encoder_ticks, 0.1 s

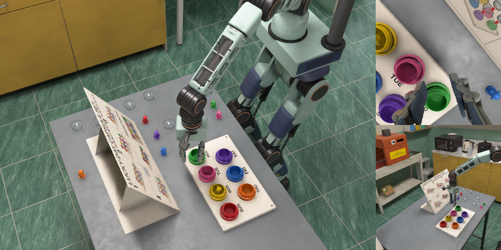R joints -34 55 -11 73 12 53 -44, 570 284 891, 0 0 -100, 90 -44 -1, 40. Torso joints 398. Base. Camera 955 1077 2160, -26 -57 -78, -90 43 0
1658,2670,1918,2883,2186,2654,1551,40,398,0,0,2048

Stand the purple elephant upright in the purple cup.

1704,2660,1906,2903,2193,2649,1559,40,398,0,0,2048
